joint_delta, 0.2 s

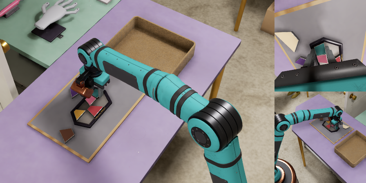R joints -3 20 87 0 72 -102, 848 37 34, 0 0 -100, -97 -26 0, 34. Camera 0 584 1301, 46 -42 -79, -66 -75 1

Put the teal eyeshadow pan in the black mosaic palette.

R500500500500500495515
